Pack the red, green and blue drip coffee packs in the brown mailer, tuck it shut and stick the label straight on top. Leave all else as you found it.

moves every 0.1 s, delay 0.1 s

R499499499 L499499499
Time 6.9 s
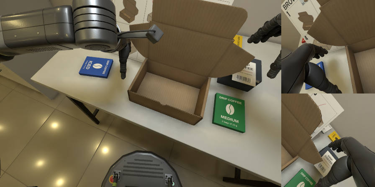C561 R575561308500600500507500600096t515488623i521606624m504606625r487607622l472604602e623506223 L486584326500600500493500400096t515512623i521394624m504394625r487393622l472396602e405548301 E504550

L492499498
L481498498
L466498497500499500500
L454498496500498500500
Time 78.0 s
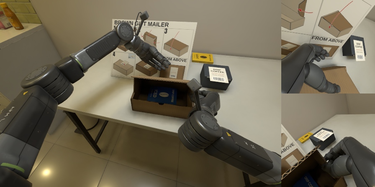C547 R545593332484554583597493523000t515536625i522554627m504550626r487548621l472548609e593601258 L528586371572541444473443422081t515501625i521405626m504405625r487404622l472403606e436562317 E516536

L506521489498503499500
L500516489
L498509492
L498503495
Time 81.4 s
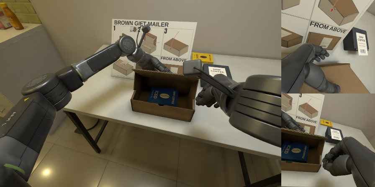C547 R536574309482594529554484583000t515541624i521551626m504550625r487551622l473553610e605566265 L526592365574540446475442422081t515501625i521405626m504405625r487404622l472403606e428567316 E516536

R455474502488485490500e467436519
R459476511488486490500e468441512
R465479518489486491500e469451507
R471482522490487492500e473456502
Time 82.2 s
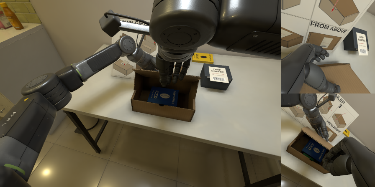C547 R512560317500600500523500597000t515541624i521551626m504550625r487551622l473553610e583524274 L526592365574540446475442422081t515501625i521405626m504405625r487404622l472403606e428567315 E516536

hold
R501499499500500500500
hold
hold
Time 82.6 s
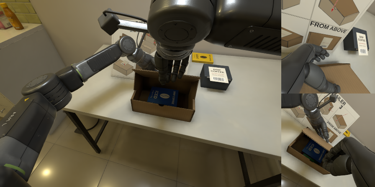C547 R512560317500600500522500597000t515541624i521551626m504550625r487551622l473553610e583524274 L526593365574540446475442422081t515501625i521405626m504405625r487404622l472403606e428568316 E516536

R501504501500502500500 L503497493499502500500
R502509503501504500500e499499500 L506495487499504500500
R502517501500504500500e499495498 L507495488499504500500
R501520498e500498499
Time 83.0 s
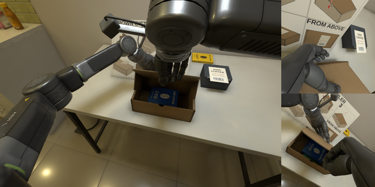C547 R512563318500600500526500597000t515541624i521551626m504550625r487551622l473553610e582523274 L528591362572539443472442424081t516501625i521405626m504405625r487404622l472403606e428567316 E516536

R500523495500501500500
R499524495 Lt498501499
R500526496 Lt499498500m500501500
R500527497 Lt500493501i500503500m500502500r500501500l500501500
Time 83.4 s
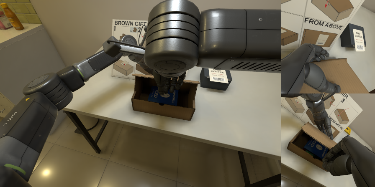C546 R512572317500600501527499596000t515540624i521551626m504545623r487551622l473553610e583525275 L528591363572539443471442424081t515501624i521405626m504405625r488403621l473400605e429567316 E516536

R500528498 Lt500501500i500500499m500500499r500501500l499504502
R500529499t500504498 Lm500499500
R501529501501500500500 Li500498500r499503501l498506503
R501528503504499500500 Ll497506503
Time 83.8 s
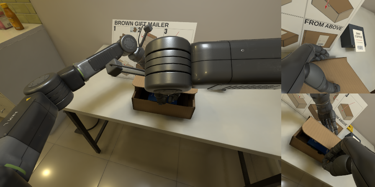C547 R512582316501600502527498596000t516540624i521551626m504543622r487551622l473553610e583530277 L528591363572540443471443424081t516501625i521405625m504405625r488402621l474401605e429567316 E516536

R501524504507499499500e499511504 Lr499503501l497506503
R502521506509499498500 L501500494500500500500r499503500l497506503e497498500
R503518508511500497500e496513505 L501501494
R503515509513500497500i500498499e497515505 L501501494501499500500t498499500r500502500l498505502
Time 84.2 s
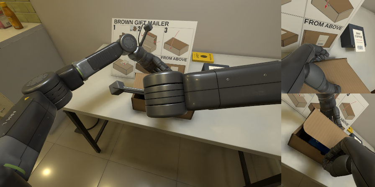C547 R512590318504599513527486595000t516540624i521551626m504545623r487551622l473553610e582534278 L528591362571540443470443423083t517503624i521405626m504404625r487405622l472404607e428566316 E516536

R503513509514500496500 L501502495501499500500t497499500
R503510509516500496500 L501503495502500500500
R503507508517500496500 L501503495502500500500t496498500l499503501
R503504508517500496500 L501503495502500500500t495498500r500499500l499503501
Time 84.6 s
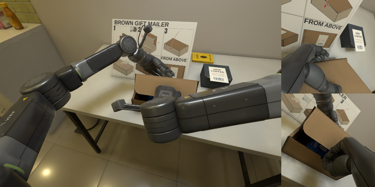C547 R513595322509594533525466591000t516541624i521551625m504545623r487551622l473553610e579538280 L528592362572541444470445422083t518503624i521405626m504404625r487406622l472406607e427567316 E516536

R503502507517500495500 L502503495502501501500t494497500l499503501
R503501507517500495500 L502504495503501502500t493497500
R503501507517500496500e487501504 L502504495503501502500t492497500r500499500
R503500507516500496500e487502504 L501503495503501502500t491496500l500502501
